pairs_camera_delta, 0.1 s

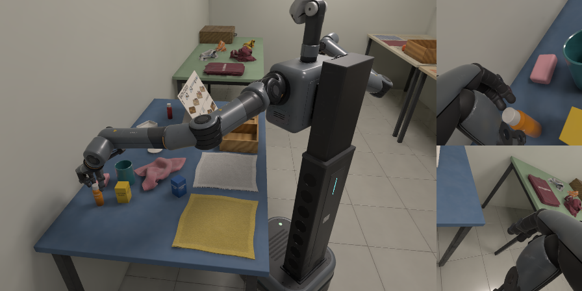R 513 -425 1693, 1 85 52, -63 -40 66, 96, tips 17 -13 122, 29 106 123, 6 107 125, -18 107 121. L -459 148 1090, 1 85 52, 83 29 -48, 41, tips 17 -18 123, 26 -76 124, 6 -76 125, -13 -40 67. Base. Camera 789, -1 -85 -52

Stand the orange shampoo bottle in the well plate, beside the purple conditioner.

R: position x=+0 y=+0 z=+0 | L: position x=-1 y=+3 z=+2 rotation rx=+0.0 ry=-0.1 rz=+0.1 grip=-1 thumb thumb_x=+0 thumb_y=+0 thumb_z=+0 index index_x=+0 index_y=+0 index_z=+0 middle middle_x=+0 middle_y=+0 middle_z=+0 ring ring_x=+0 ring_y=+0 ring_z=+0 | base forward=+0 left=+0 turn_left=+0.0
